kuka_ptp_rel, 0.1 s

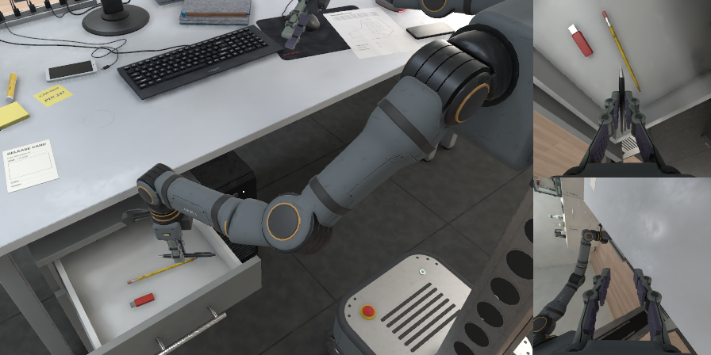R joints 71 -10 21 53 -102 -10, 609 66 396, -31 77 -56, 30 -48 -83, 40. L joints 5 46 67 49 -81 37, 406 534 86, -2 -4 -100, 81 -59 1, 7. Torso joints 570. Camera -239 753 974, 58 -42 -70, -59 -81 0

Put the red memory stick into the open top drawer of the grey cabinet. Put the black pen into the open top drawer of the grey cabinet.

R: PTP_REL {A1 0.03, A2 0.01, A3 -0.07, A4 0.01, A5 0.02, A6 -0.03}
L: PTP_REL {A1 1.44, A2 -1.30, A3 -3.95, A4 -1.22, A5 2.42, A6 -1.67}
L: GRIP(0.0)
